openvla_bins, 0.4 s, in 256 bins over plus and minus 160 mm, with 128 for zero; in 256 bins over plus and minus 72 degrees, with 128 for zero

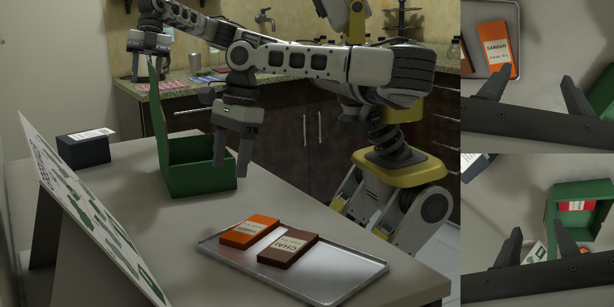R -221 -195 1419, -5 98 -17, 96 10 27, 46. L -2 24 1041, -14 97 17, -52 -22 82, 74. Base. Camera 447, -7 -95 -30

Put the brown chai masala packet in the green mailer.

128 128 128 128 128 128 106 179 162 70 126 105 121 171 128 128 128
